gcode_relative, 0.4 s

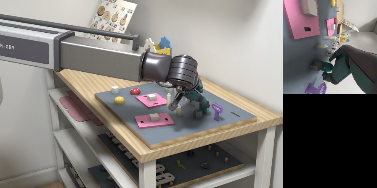R 672 -370 53, 73 -2 -69, 2 100 0, 22, tips 15 19 122, 15 76 123, 7 36 87, -8 32 78, -18 32 70. Base. Camera 16 -1266 505, 42 83 -36, 89 -46 -3

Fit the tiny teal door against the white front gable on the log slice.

G91 G1 X4.7 Y-0.5 Z-3.9 A0.2 B0.2 C0.0 S21.1
